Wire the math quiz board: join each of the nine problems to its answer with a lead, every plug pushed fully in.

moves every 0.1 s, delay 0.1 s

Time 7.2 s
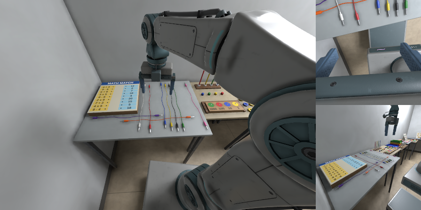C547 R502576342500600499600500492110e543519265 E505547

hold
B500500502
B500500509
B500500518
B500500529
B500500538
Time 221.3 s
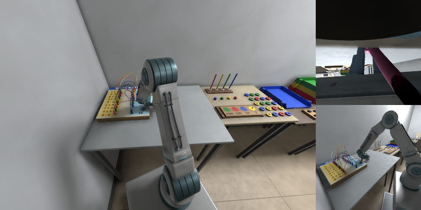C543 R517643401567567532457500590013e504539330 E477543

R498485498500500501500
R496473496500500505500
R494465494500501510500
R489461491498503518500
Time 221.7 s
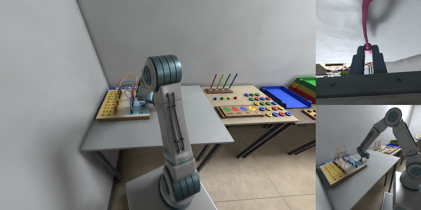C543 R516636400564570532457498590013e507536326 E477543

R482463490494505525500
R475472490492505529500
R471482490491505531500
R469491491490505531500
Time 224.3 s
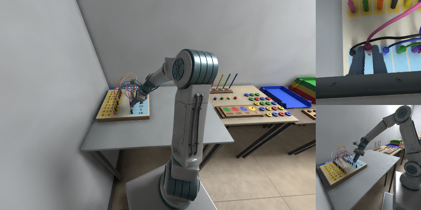C543 R457623384435576494491501600013e527531321 E477543

R500510500
R500512500
R500513500
R500513500
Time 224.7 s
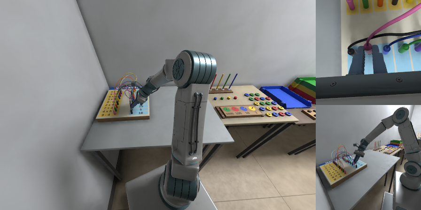C543 R457627384434575493491502600013e528533324 E477543

R500514500
R500514500
R500516500
R500514500499500499500
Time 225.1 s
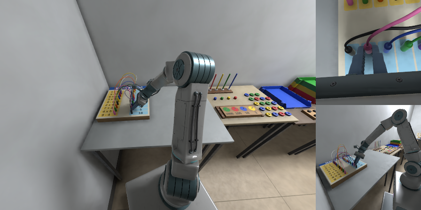C543 R457631385434575493491502600013e528534327 E477543

R500513500
hold
hold
hold
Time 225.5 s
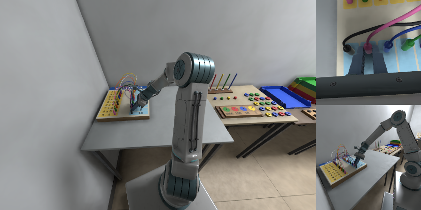C543 R456632385432573493491502600013e529535329 E477543

R500505500
R500500500
R500499500
R500498500500500499510
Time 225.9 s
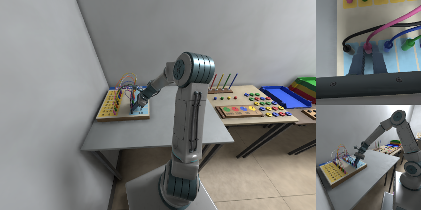C543 R457632384434575492491503600013e529535328 E477543

hold
hold
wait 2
R499500500
hold
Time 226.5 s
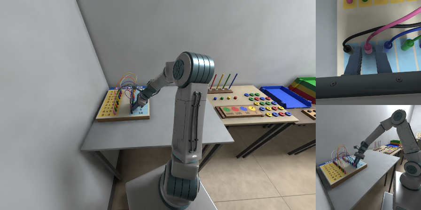C543 R457632384434575492491503600023e529535327 E477543

hold
hold
R504496500
R509491500
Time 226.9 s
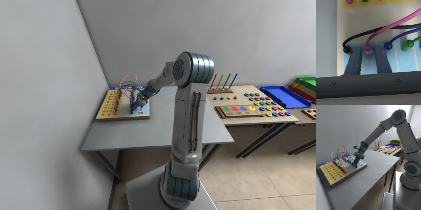C543 R457632384434575492491503600023e529535327 E477543

R516482501
R522475503
R528467504
R531463503
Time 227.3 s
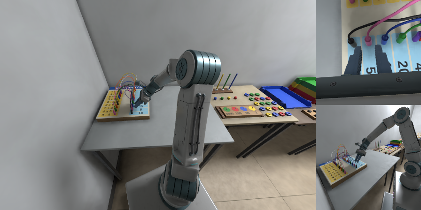C543 R464623385434575492491502600023e530532323 E477543

R530460502
R527458503
R523456503
R520455502
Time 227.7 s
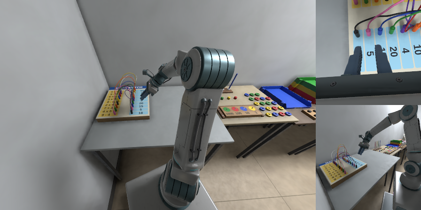C543 R476606387434575493491502600023e532528313 E477543

R516458501
R512463501
R508474501
R505484501
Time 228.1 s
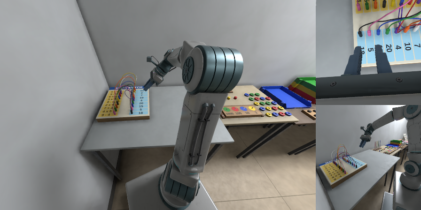C543 R482590387434575492491502600023e531525307 E477543

R502493501
hold
R500500500
hold
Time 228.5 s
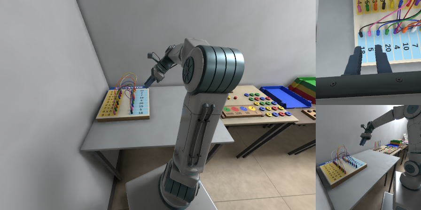C543 R483587387434575492491503600023e531525306 E477543

hold
hold
hold
hold
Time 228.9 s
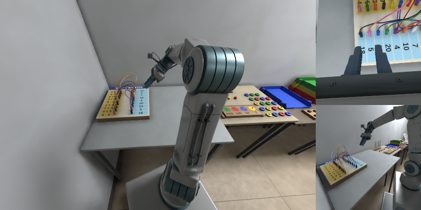C543 R483587387434575492491503600023e531525306 E477543

hold
hold
hold
hold
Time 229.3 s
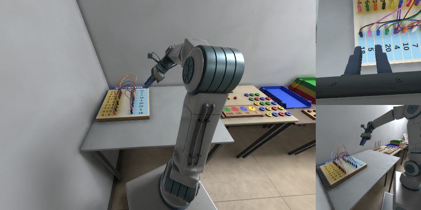C543 R483587387434575492491503600023e531525306 E477543

done
